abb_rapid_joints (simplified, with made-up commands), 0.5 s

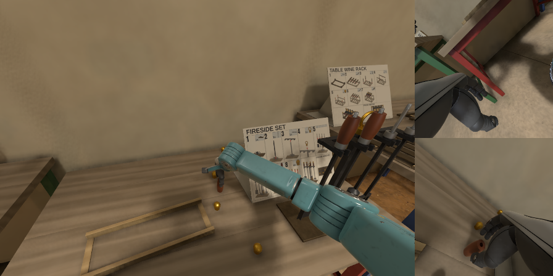R joints 77 25 -60 68 31 -67 51, 732 -212 689, 0 0 -100, 98 -19 0, 43, tips 15 18 124, 21 76 125, 4 76 125. L joints -46 2 37 100 96 -36 -87, 95 420 483, 0 0 -100, -100 0 0, 49, tips 15 -15 124, 21 -79 126, 4 -79 125. Torso joints 125. Base. Head -15 31. Camera 242 -24 1198, 83 -23 -51, -26 -96 0
T_ROB_R: MoveAbsJ [77.4,25.2,-60.4,67.8,30.9,-66.9,50.7], v10, fine, tool0;
T_ROB_R: g_MoveTo 43.4;
T_ROB_R: Set_thumb [14.8,17.8,124.3];
T_ROB_R: Set_index [20.8,76.3,125.4];
T_ROB_R: Set_middle [4.1,76.2,125.2];
T_ROB_L: MoveAbsJ [-45.7,1.8,37.1,99.5,95.6,-36.2,-86.7], v10, fine, tool0;
T_ROB_L: g_MoveTo 49.5;
T_ROB_L: Set_thumb [15.2,-14.7,124.2];
T_ROB_L: Set_index [21.0,-79.1,125.6];
T_ROB_L: Set_middle [4.2,-79.2,125.4];
Set_torso [125.4];
Set_base [0.0,0.0,0.0];
Set_head [-15.3,30.8];

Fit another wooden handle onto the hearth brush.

T_ROB_R: MoveAbsJ [75.6,23.7,-60.7,64.6,29.2,-63.9,51.4], v50, fine, tool0;
T_ROB_R: g_MoveTo 43.7;
T_ROB_R: Set_thumb [14.9,17.6,124.3];
T_ROB_R: Set_index [20.7,76.4,125.4];
T_ROB_L: Set_thumb [15.3,-14.2,124.2];
T_ROB_L: Set_index [21.0,-79.2,125.5];
T_ROB_L: Set_middle [4.2,-79.3,125.3];
Set_base [-0.1,-0.1,0.0];
Set_head [-15.2,30.8];
